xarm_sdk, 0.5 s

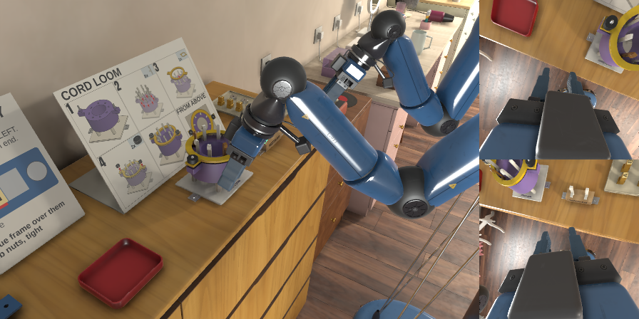R 468 -77 1205, 53 19 -82, 8 -98 -17, 38. L 619 261 1192, 38 4 -92, -13 -99 -10, 38. Camera 464 869 1676, 18 -80 -58, -97 -23 2
right.set_servo_cartesian([467.5, -77.2, 1204.8, -168.5, -32.7, -1.4])
right.set_gripper_position(348)
left.set_servo_cartesian([619.1, 261.3, 1191.7, -174.0, -21.7, -9.6])
left.set_gripper_position(342)

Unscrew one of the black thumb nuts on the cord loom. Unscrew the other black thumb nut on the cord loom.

right.set_servo_cartesian([599.1, -27.9, 1214.0, -172.7, -23.2, 2.4])
left.set_servo_cartesian([692.5, 197.7, 1211.8, -175.9, -13.6, -16.0])
